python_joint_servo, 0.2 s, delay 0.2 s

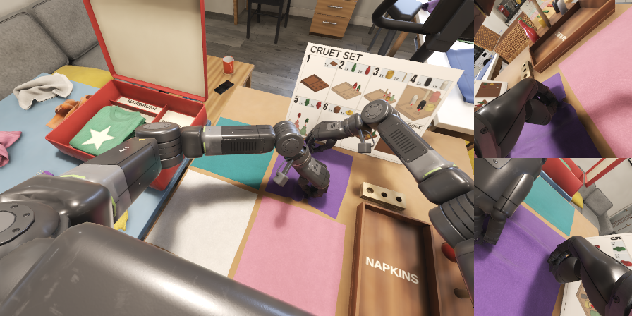R joints 63 19 -67 49 96 -66 -71, 567 -85 13, 0 1 -100, 5 100 1, 0, tips 16 51 118, 21 59 124, 4 59 123, -13 60 122, -28 62 109. L joints 58 16 -79 86 76 -55 -33, 401 -81 13, 0 -1 -100, 5 100 -1, 0, tips 16 -53 117, 21 -59 124, 4 -59 123, -12 -61 122, -28 -63 109. Torso joints 290. Base. Head 20 54. Camera 82 24 608, 51 20 -84, 34 -94 -2
right.servo_j([1.106, 0.328, -1.162, 0.859, 1.684, -1.145, -1.234])
right.gripper.move(0.000)
right.move_thumb(0.016, 0.051, 0.118)
right.move_index(0.021, 0.059, 0.124)
right.move_middle(0.004, 0.059, 0.123)
right.move_ring(-0.013, 0.060, 0.122)
right.move_little(-0.028, 0.062, 0.109)
left.servo_j([1.004, 0.285, -1.373, 1.502, 1.327, -0.958, -0.568])
left.gripper.move(0.000)
left.move_thumb(0.016, -0.053, 0.117)
left.move_index(0.021, -0.059, 0.124)
left.move_middle(0.004, -0.059, 0.123)
left.move_ring(-0.012, -0.061, 0.122)
left.move_little(-0.028, -0.063, 0.109)
torso.move(0.290)
base.move(0.000, 0.000, 0.000)
head.move(0.351, 0.948)

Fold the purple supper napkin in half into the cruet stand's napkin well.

right.servo_j([1.106, 0.325, -1.162, 0.855, 1.684, -1.145, -1.237])
right.gripper.move(0.025)
right.move_thumb(0.015, 0.028, 0.124)
right.move_index(0.021, 0.069, 0.126)
right.move_middle(0.004, 0.066, 0.125)
right.move_ring(-0.013, 0.066, 0.122)
right.move_little(-0.028, 0.068, 0.109)
left.servo_j([1.005, 0.284, -1.373, 1.500, 1.328, -0.958, -0.569])
left.gripper.move(0.024)
left.move_thumb(0.015, -0.028, 0.125)
left.move_index(0.021, -0.068, 0.125)
left.move_middle(0.004, -0.065, 0.125)
left.move_ring(-0.012, -0.066, 0.122)
left.move_little(-0.028, -0.068, 0.109)
head.move(0.348, 0.948)
